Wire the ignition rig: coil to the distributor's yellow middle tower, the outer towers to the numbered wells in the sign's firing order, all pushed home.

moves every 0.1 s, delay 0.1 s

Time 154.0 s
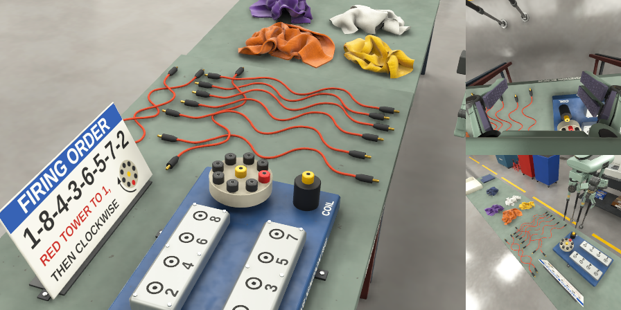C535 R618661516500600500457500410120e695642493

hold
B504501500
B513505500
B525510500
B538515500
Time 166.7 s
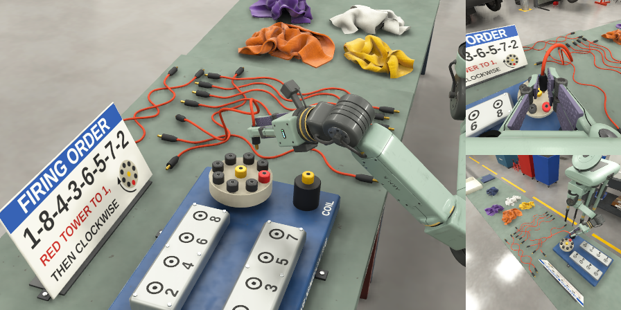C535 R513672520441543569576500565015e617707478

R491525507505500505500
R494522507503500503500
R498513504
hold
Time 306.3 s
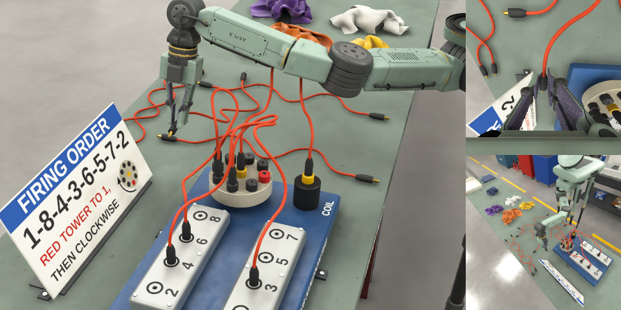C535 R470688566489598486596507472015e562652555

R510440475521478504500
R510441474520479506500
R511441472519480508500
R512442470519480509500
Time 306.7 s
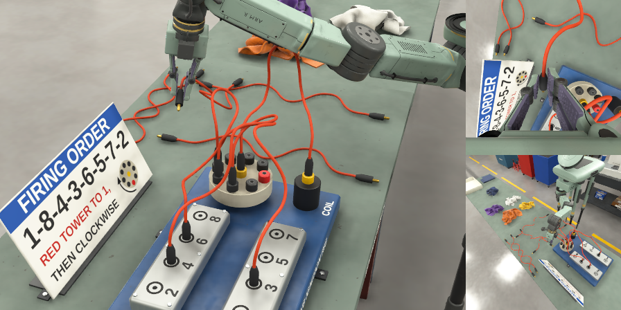C535 R475660554482597514598517511015e568639552

R516445466519480511500
R520449463518482512500
R524454459516484512500e535502459
R528460456515485512500
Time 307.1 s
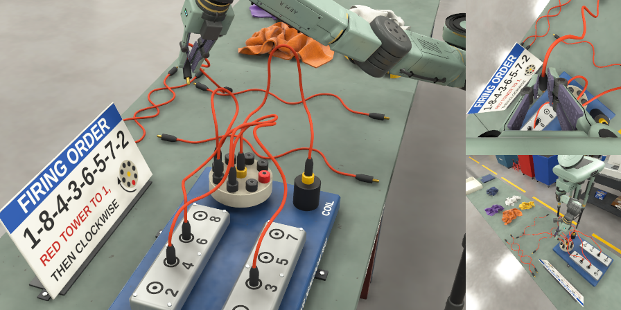C535 R481640542464588529589524538015e577635542

R532469453513487511500
R537476451512490510500
R540484451511493509500
R541492451510494507500
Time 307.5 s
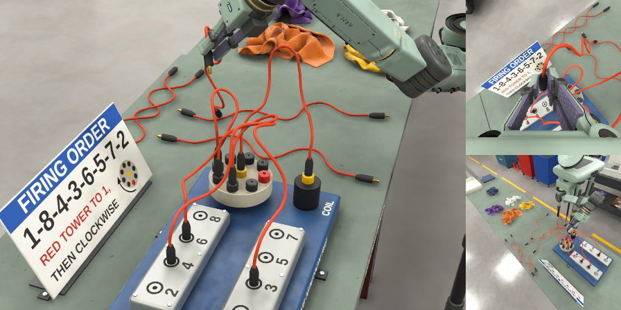C535 R494626523444575536575528559015e593639525

R542500451508496506500
R544504452507498505500
R544509453507499503500
R544513454507500502500
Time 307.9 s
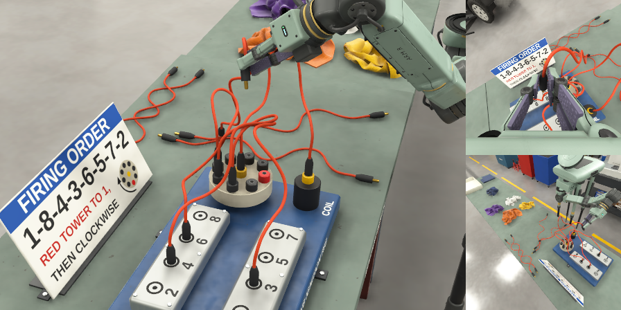C535 R515625500434563541568527568015e611647513

R544518455507500502500
R543522457508500502500
R539529464509500502500
R534537472510500502500
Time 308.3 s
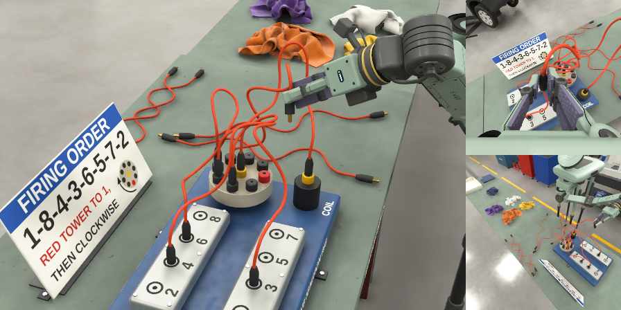C535 R531631483432556547567522571015e619652510

R521545488510500501500
R507549506510500500500
R492550524510501499500
R483549534509501499500
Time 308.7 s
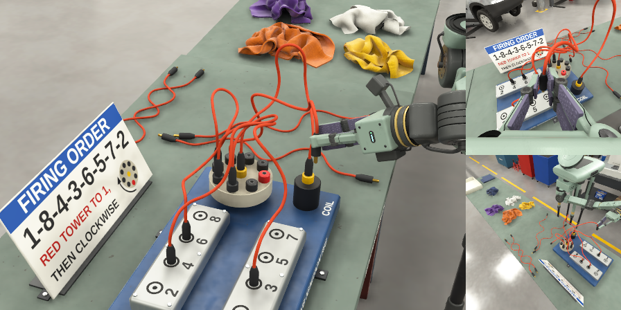C535 R540652479431547555566512574015e628676506

R477548539508501499500
R475546540508501499500e496555512
R473540538508501500500e492547513
R472533535506500501500
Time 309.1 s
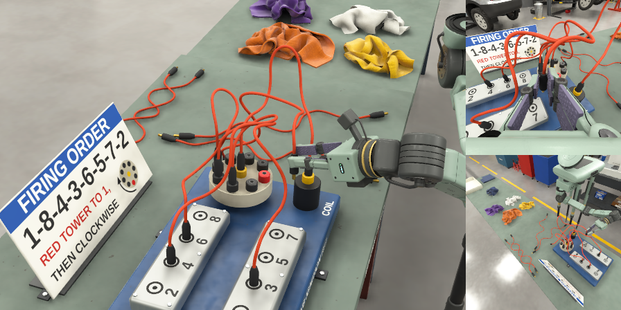C535 R531671495432541561567502574015e628698510

R471524533504500501500
R471516529503500502500
R474510523
R480507518
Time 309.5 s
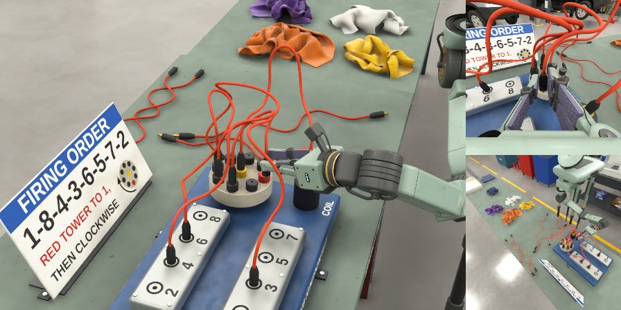C535 R520680507431536563567500574015e624706513

R490503510
hold
hold
hold
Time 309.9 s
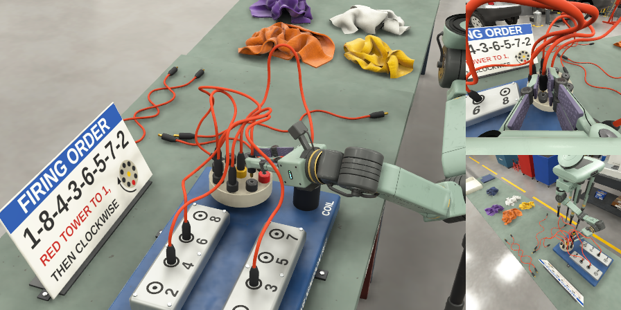C535 R515682512431536563567500574015e622708514

hold
hold
hold
hold
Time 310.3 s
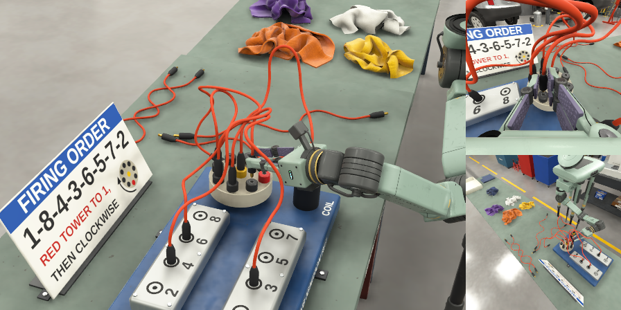C535 R515682511431536563567500574015e622708514

R500504500501500501500
R499508500
R499509500
R500508500501500500500
R500507500
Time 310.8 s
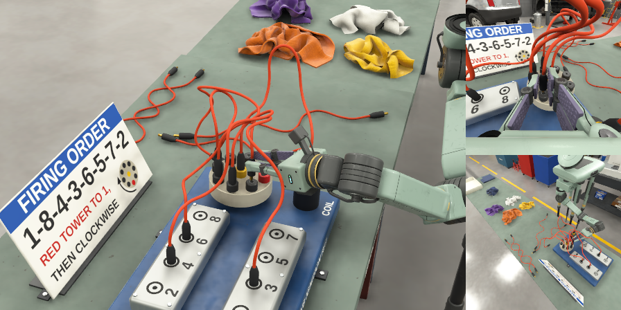C535 R514684511431534563567500574015e622709515

R500507500
hold
hold
hold
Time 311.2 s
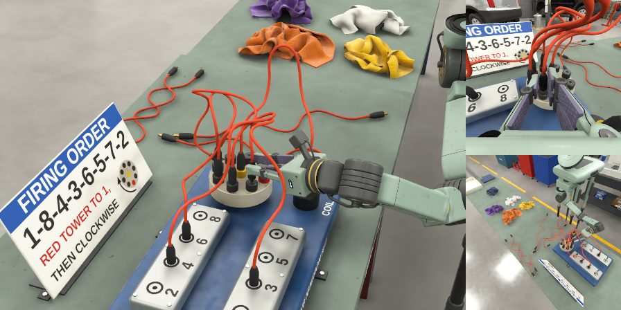C535 R515686511430533564567499574015e622711516

R498512501498500497500
R496521501497500496500
R496524501497499495500
R495527500497499494500
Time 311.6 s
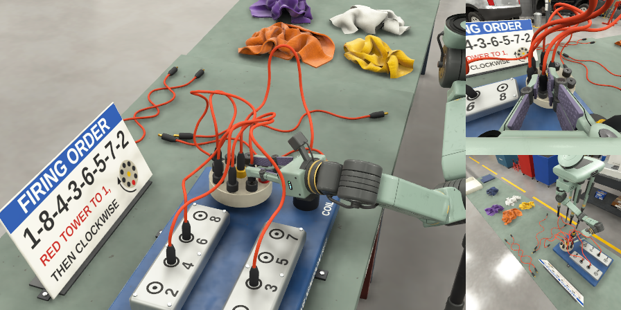C535 R515688512431534563567499574015e623712516

R495526500
R494526501
hold
R494524501
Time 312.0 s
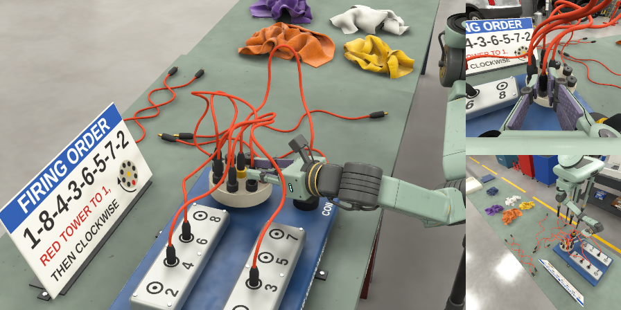C535 R515689511430534563567499574015e623712516

R496517501498500496500
R497510501499501498500
R499504500500501499500
R499500500500501500500
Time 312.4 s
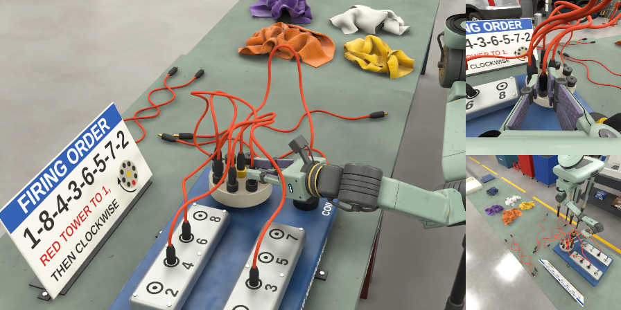C535 R515689511430534563567499574015e623712516

hold
hold
R500499500500500500510
R500499500500500500508
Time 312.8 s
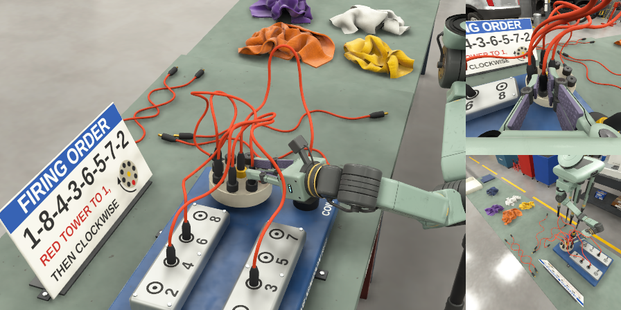C535 R515689511431534564568499574015e623712516

hold
hold
R501500499
R509495492
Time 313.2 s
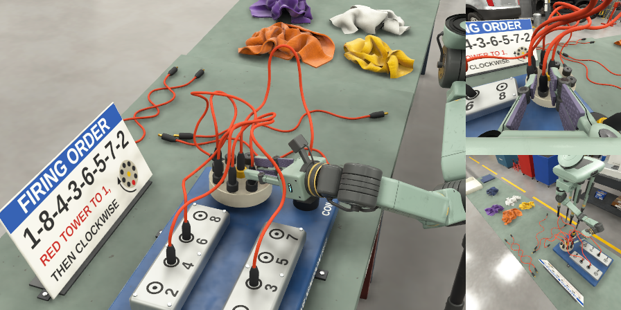C535 R515689511431534564568499574023e623712516

R518488483500499500505
R524483476500498498500
R525481474499498495500
R529475469498496490500
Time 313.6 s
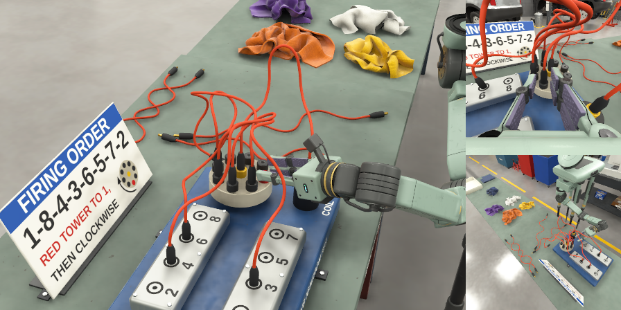C535 R522684504430535563566498575028e626709514

R533471464497493485500
R535468461498491482500
R535466459498490480500
R527460465499487479500
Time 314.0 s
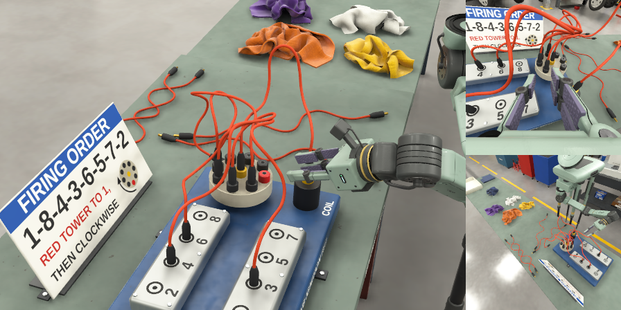C535 R538669487435554553555485582028e632686507

R517454474499484479500e504428494
R500448488500480481500e499431501
R485446501501477484500e490438506
R471449513501476487500
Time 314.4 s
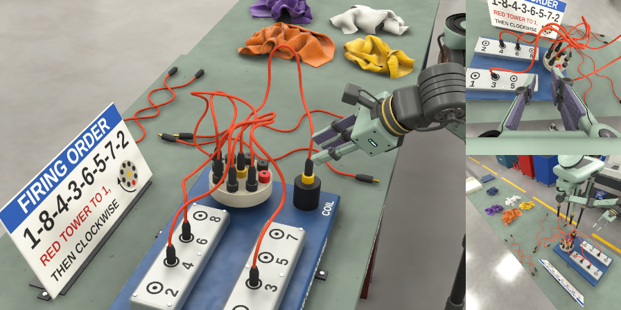C535 R541651480440570539529474592028e632664506

R465453520501476490500
R461456527501476492500
R459461531501475493500
R457470536502473493500e473469518
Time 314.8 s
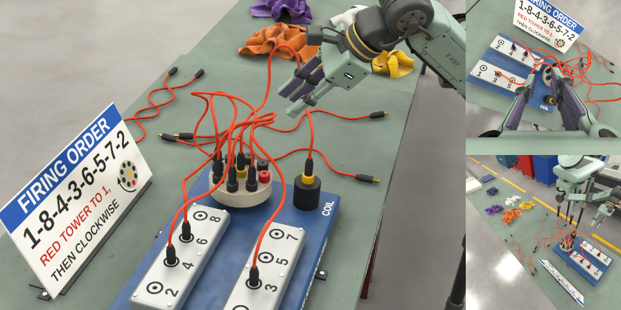C535 R524630491441579517487470595028e621640513

R457482540503472494500e471478517
R457495546504471495500e472487515
R462510547505472495500e476496511
R467523548505474496500
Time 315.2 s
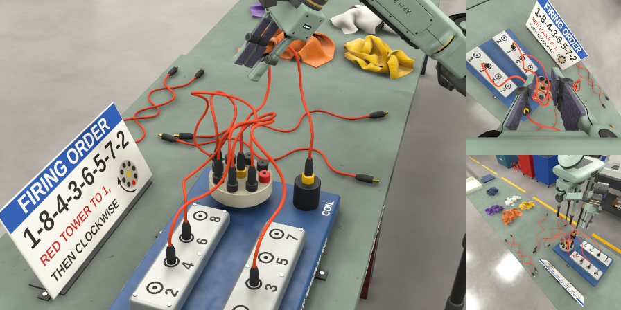C535 R507627509445584498449468580028e609633520

R472533546505476497500
R479540545504475496500
R484542545504474494500
R490545546505473492500
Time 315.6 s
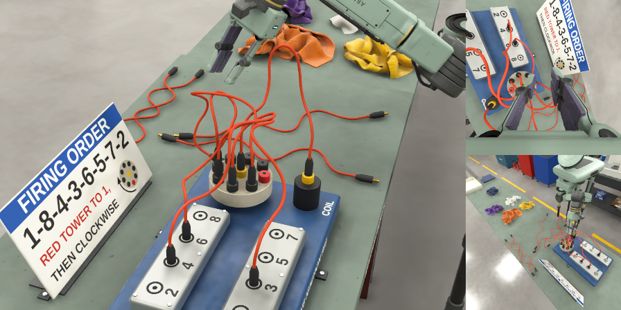C535 R497642528454587484422469554028e602634523

R495546544506472490500
R501548543508471488500
R505547541509470487500
R509548538510471487500
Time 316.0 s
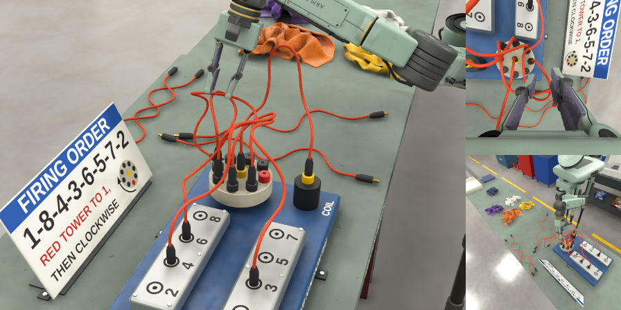C535 R496662546477595479403480515028e590636529

R510548537511471488500
R509546532511474491500
R508545528511478493500e488520501
R506543522509483495500e496513498
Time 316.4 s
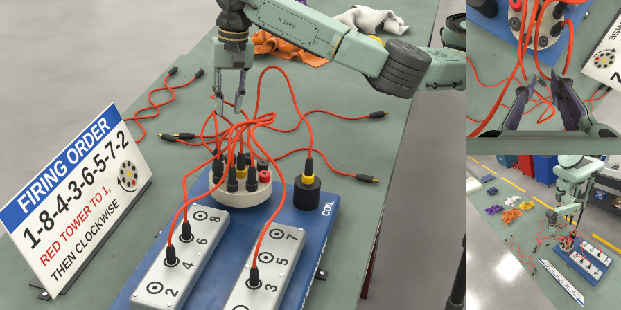C535 R500679558495599487402493480028e583641532

R504538516507488497500
R502531509504492498500
R501524505503496499500
R500514503
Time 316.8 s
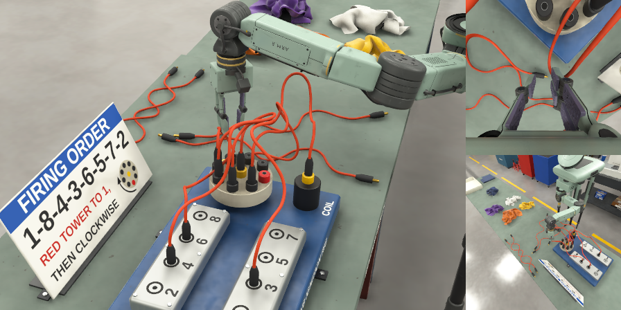C535 R501695564501600495407499463028e582648530

hold
hold
R500500500
hold
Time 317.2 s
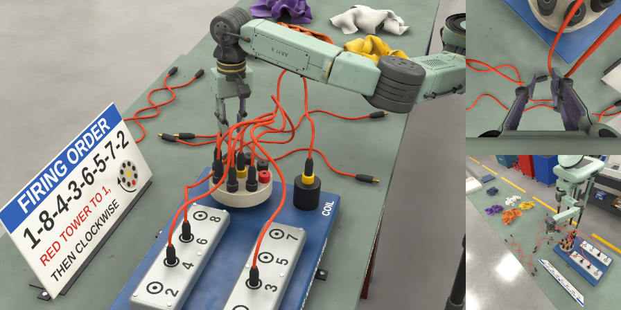C535 R501696564501600495407499463028e582649530

hold
hold
hold
hold
